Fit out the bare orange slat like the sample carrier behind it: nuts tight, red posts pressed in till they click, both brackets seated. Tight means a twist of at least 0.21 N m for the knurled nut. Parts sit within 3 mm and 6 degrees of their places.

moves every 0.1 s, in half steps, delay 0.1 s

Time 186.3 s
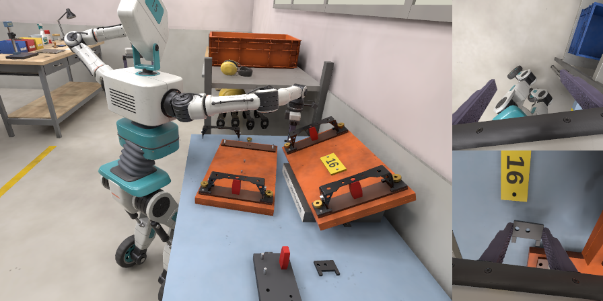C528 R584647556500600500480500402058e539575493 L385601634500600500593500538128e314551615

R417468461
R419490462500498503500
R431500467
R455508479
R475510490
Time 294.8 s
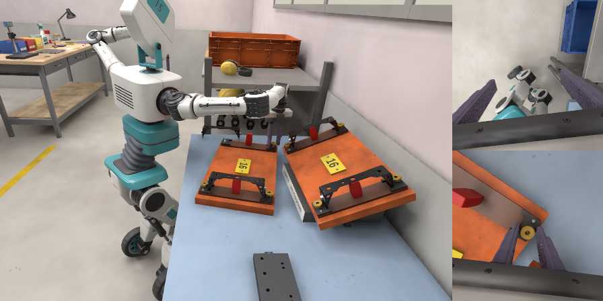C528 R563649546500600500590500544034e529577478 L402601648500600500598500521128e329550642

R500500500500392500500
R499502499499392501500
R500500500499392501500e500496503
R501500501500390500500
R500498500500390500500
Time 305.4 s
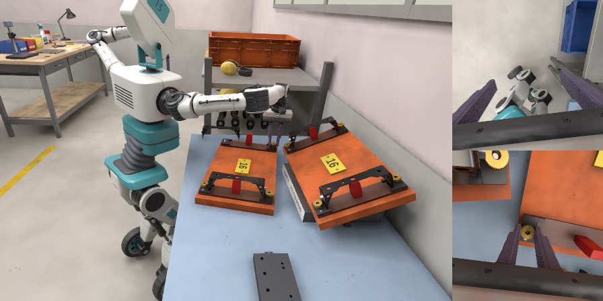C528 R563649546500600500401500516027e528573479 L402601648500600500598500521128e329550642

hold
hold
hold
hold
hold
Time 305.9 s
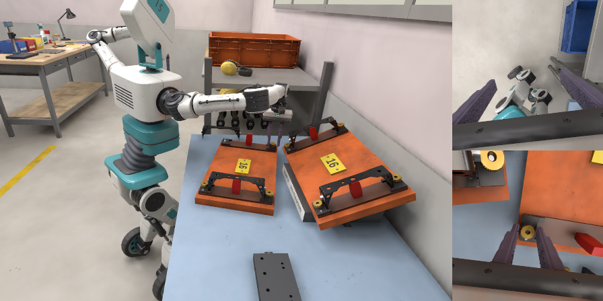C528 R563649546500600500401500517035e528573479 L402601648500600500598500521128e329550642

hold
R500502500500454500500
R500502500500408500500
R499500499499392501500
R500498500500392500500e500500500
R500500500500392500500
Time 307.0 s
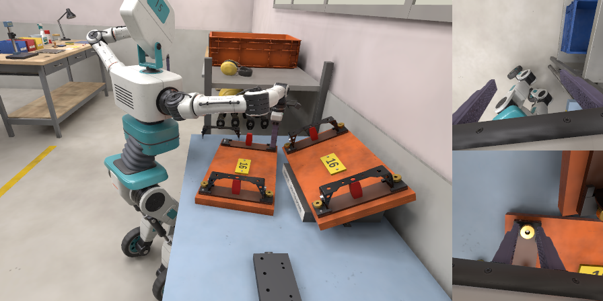C528 R563649546500600500495500400035e529575479 L402601648500600500598500521128e329551642

R500500500500392500500
R500500500500390500500e500500500
R500500500500390500500
R501500501501392501500
R500500500501392501500
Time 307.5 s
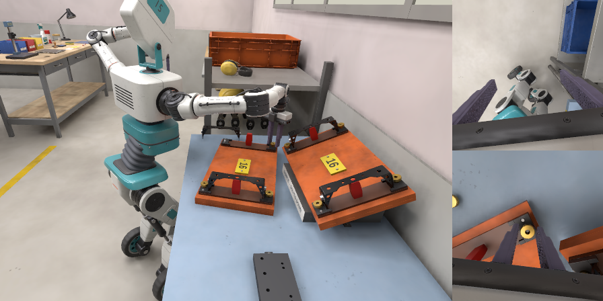C528 R563649546500600500583500445035e529577479 L402601648500600500598500521128e329551642

R500500500500392500500e500498500
R500500500500392500500
R499500501500390500500
R499502499500390500500
R500500500500392500500
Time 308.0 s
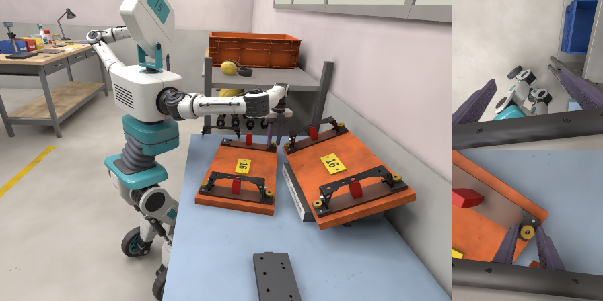C528 R563649546500600500590500544035e529578478 L402601648500600500598500521128e329550642

R500500500500392500500e501498504
R500500500500392500500
R500498500500392500500
R501500499499392501500
R500500500500392500500e500500500
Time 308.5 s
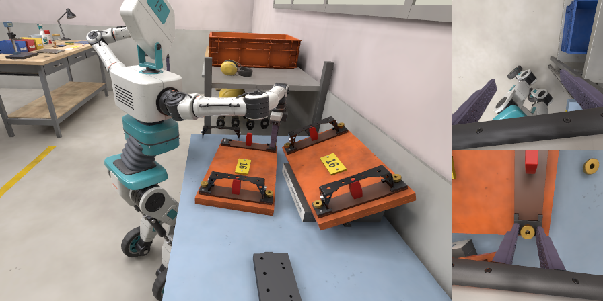C528 R563649546500600500509500600035e529578478 L402601648500600500598500521128e329551642

R499500501500390500500
R500500500500390500500
R501500499500400500465
R500502500500438500500
R500502500500486500500
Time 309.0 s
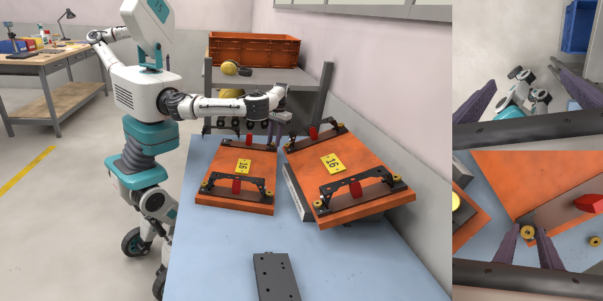C528 R563649546500600500423500564035e529579478 L402601648500600500598500521128e329551642

R500500500500544500500e500492503
R500500500500588500500
R500500500500606500500
R500500500500610500500
R500500500500610500500e501494504
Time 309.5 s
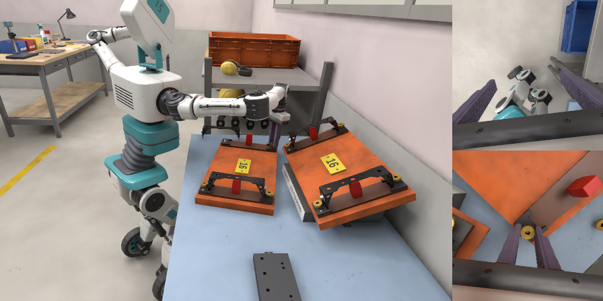C528 R563649546500600500474500597026e529579478 L402601648500600500598500521128e329551642

R500500500500608500500
R500500500500608500500
R500500500500608500500
R500500500500608500500e500492503
R500500500500608500500
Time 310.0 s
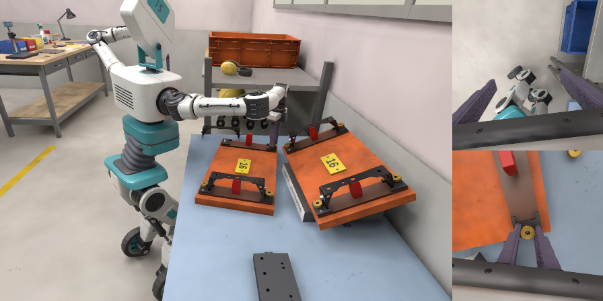C528 R563649546500600500569500572026e529577478 L402601648500600500598500521128e329550642

R500500500500610500500
R500500500500610500500
R500500500500608500500e500494503
R499500499500608500500
R499500499500608500500
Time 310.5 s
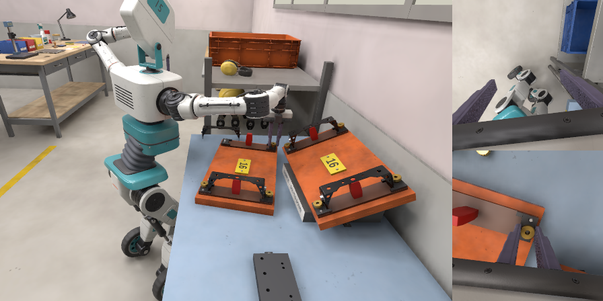C528 R563649546500600500597500477026e529576479 L402601648500600500598500521128e329551642

R499500499500608500500
R499500499500608500500e500492503
R499500499499610501500
R499500499499610501500
R499500499500608500500
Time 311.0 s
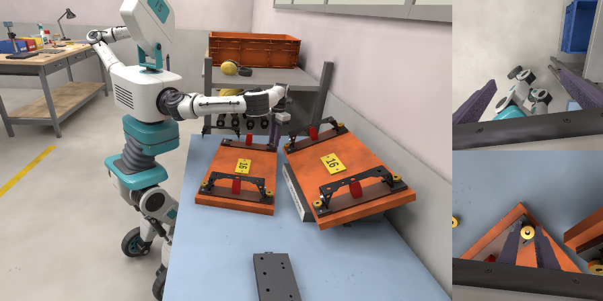C528 R563649546500600500530500404026e529576479 L402601648500600500598500521128e329551642

R499500499500608500500e500492503
R500500500500608500500
R500500500500608500500
R500498500500608500500
R500498500500610500500
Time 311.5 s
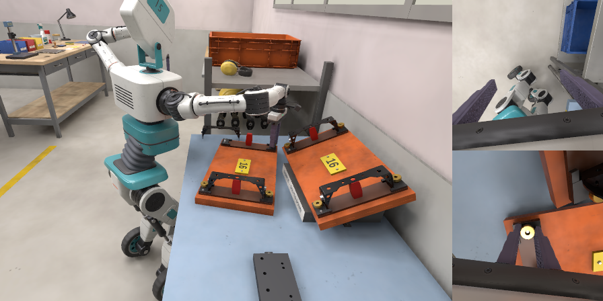C528 R563649546500600500434500425026e529575479 L402601648500600500598500521128e329550642

R500498500500610500500e500488506
R500498500500608500500
R500498500500600500510
R500498500500564500508
R500498500500524500500
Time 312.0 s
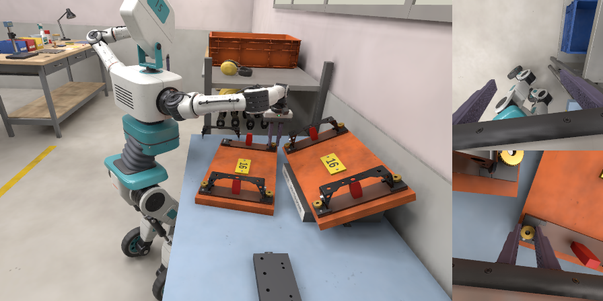C528 R563649546500600500401500512026e528573479 L402601648500600500598500521128e329550642

hold
hold
hold
hold
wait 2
R500500500499454501500
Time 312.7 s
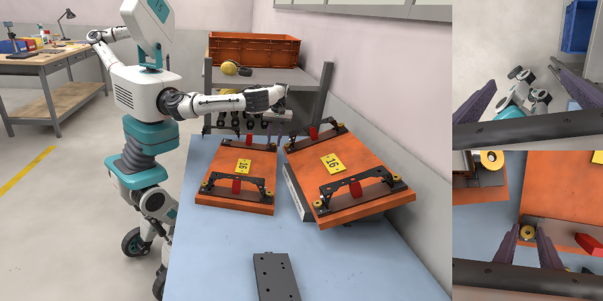C528 R563649546500600500401500517034e528573479 L402601648500600500598500521128e329550642

R500500500499408501500
R500502500500392500500e500502500
R500500500501392499500
R499500501500392500500
R500500500500392500500
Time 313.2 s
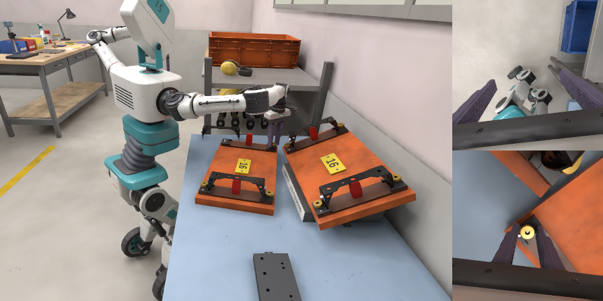C528 R563649546500600500430500429034e529574479 L402601648500600500598500521128e329551642

R500500500500390500500e501502501
R500500500500390500500
R500500500500392500500
R501500499500392500500
R500500500501392501500e500500500
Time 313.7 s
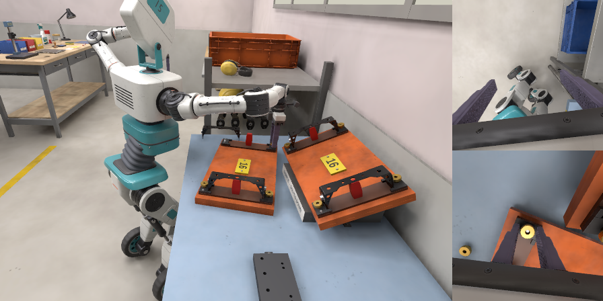C528 R563649546500600500525500403034e529576479 L402601648500600500598500521128e329551642

R500500500501392501500
R500500500500392500500
R500500500500392500500
R499500501500390500500e500500500
R500500500500390500500
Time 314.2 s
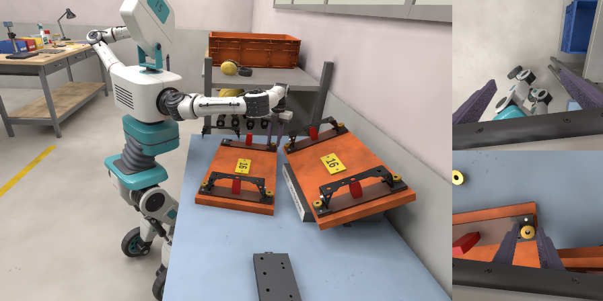C528 R563649546500600500596500472034e529577479 L402601648500600500598500521128e329551642

R500500500500392500500
R501500499500392500500
R500500500500392500500e501502501
R500500500499392501500
R500500500499392501500
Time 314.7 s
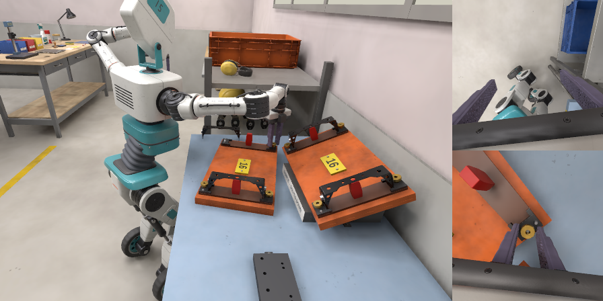C528 R563649546500600500573500568034e529578479 L402601648500600500598500521128e329550642

R500500500500392500500e500500500
R500500500501390501500
R500500500501390501500
R500500500500392500500
R500500500500392500500e500500500
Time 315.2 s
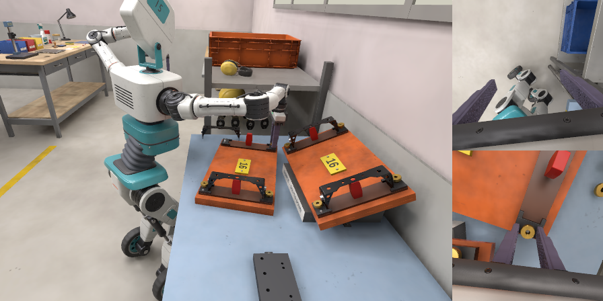C528 R563649546500600500478500598034e529579478 L402601648500600500598500521128e329551642

R500500500500392500500
R500500500500398500466
R500502500500438500500
R500500500500488500500
R500500500499542499500
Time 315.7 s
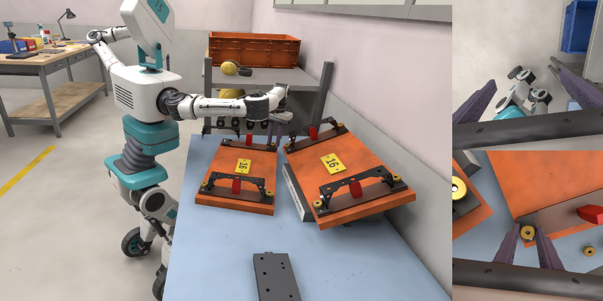C528 R563649546500600500422500563027e529579478 L402601648500600500598500521128e329550642

R500500500499584499500e500492503
R500500500500602500500
R500500500500606500500
R500500500500606500500
R500500500500606500500e500492503
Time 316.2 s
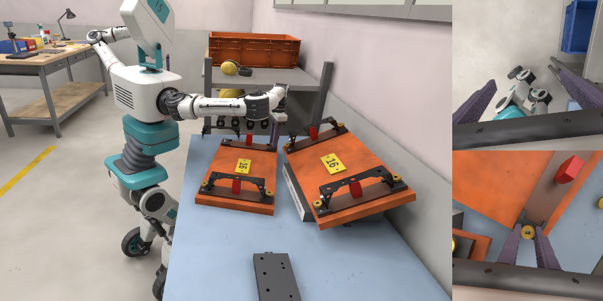C528 R563649546500600500502500600026e529579478 L402601648500600500598500521128e329550642

R500500500500606500500
R500500500500604500500
R500500500500604500500
R500498500500606500500e500492503
R500498500500606500500
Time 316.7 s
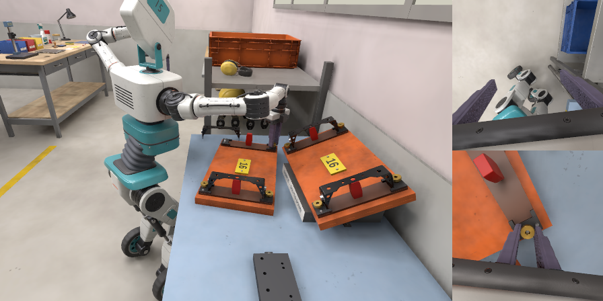C528 R563649546500600500585500552026e529577479 L402601648500600500598500521128e329550642

R500498500500604500500
R500498500500604500500
R500498500500606500500
R500498500500606500500e500492503
R500498500500608500500
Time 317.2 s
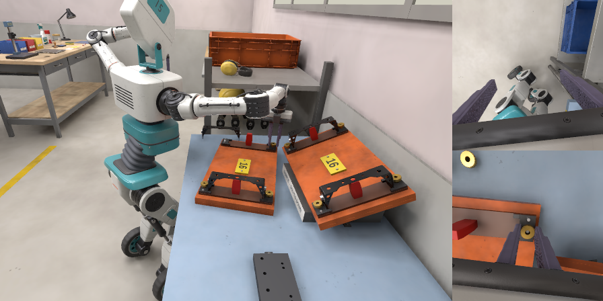C528 R563649546500600500591500458028e529577479 L402601648500600500598500521128e329550642

R500500500499608499500
R500500500500606500500
R500500500500606500500e499492501
R500500500500608500500
R500500500500606500500
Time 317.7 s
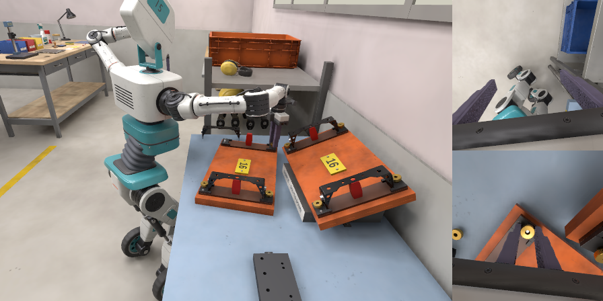C528 R563649546500600500513500401028e529575479 L402601648500600500598500521128e329551642

R500500500500602500500
R500500500497574500500
R500500500500542500500
R500500500500522500500
R500500500500512500500
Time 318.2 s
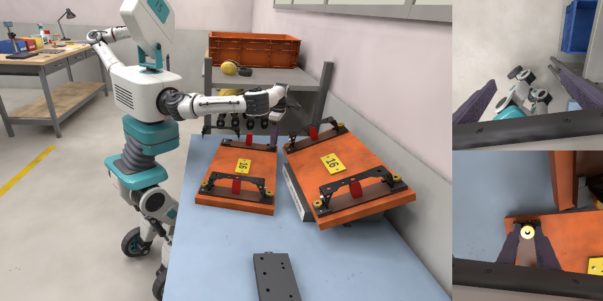C528 R563649546500600500456500410027e529575479 L402601648500600500598500521128e329551642

hold
hold
R500500500500500500512
hold
hold
hold
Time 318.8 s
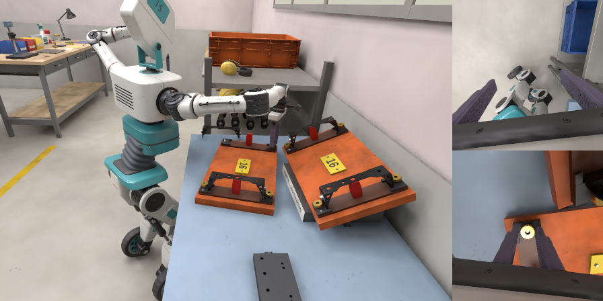C528 R563649546500600500455500411039e529575479 L402601648500600500598500521128e329551642

hold
hold
R500488500
R499476501500498500507
R494470508500478500500e498484504
R489468515500456500500e499482508
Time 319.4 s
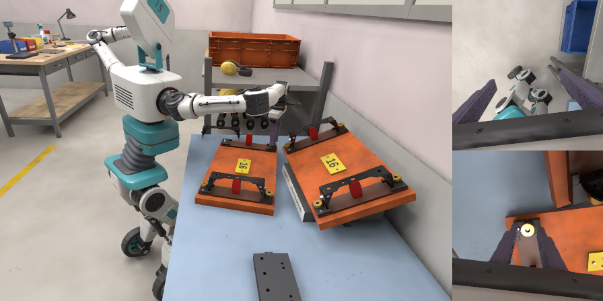C528 R562645546500600500461500408039e529574479 L402601648500600500598500521128e329550642

R481476524500440500500e502486514
R478484533500430500500
R477490534500426500500
R478496533500424500500
R478498530500424500500
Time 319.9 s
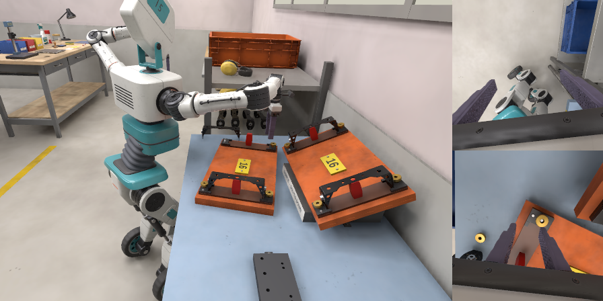C528 R557641554500600500525500403046e530571484 L402601648500600500598500521128e329550642

R480498528499426501500
R481498527501426501500
R481500527501426501500e503494519
R481500527500424500500e503492521
R481500527500424500500e503496521
